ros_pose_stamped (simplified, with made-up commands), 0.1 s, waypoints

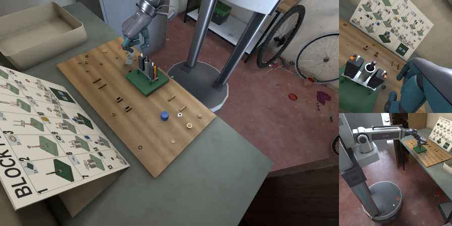R 637 -119 915, 1 1 -100, 94 -34 1, 13, tips 17 25 104, 17 70 105, 7 36 85, -8 30 75, -18 32 68. Base. Camera 1005 237 1325, -46 -21 -86, -57 82 11
pose: {position: {x: 0.6370, y: -0.1188, z: 0.9148}, orientation: {x: 0.818, y: 0.575, z: 0.007, w: 0.000}}
gripper: {position: 0.0130}
thumb: {thumb_x: 0.0172, thumb_y: 0.0250, thumb_z: 0.1040}
index: {index_x: 0.0172, index_y: 0.0704, index_z: 0.1051}
middle: {middle_x: 0.0065, middle_y: 0.0356, middle_z: 0.0851}
ring: {ring_x: -0.0082, ring_y: 0.0297, ring_z: 0.0755}
little: {little_x: -0.0180, little_y: 0.0321, little_z: 0.0676}
base: {forward: 0.0000, left: 0.0000, turn_left: 0.000}

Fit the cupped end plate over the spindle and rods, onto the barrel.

pose: {position: {x: 0.6183, y: -0.1579, z: 0.8832}, orientation: {x: 0.872, y: 0.489, z: 0.000, w: 0.001}}
gripper: {position: 0.0132}
thumb: {thumb_x: 0.0172, thumb_y: 0.0250, thumb_z: 0.1038}
index: {index_x: 0.0171, index_y: 0.0704, index_z: 0.1050}
middle: {middle_x: 0.0065, middle_y: 0.0366, middle_z: 0.0871}
ring: {ring_x: -0.0084, ring_y: 0.0302, ring_z: 0.0766}
little: {little_x: -0.0181, little_y: 0.0323, little_z: 0.0701}
base: {forward: 0.0000, left: -0.0002, turn_left: 0.000}
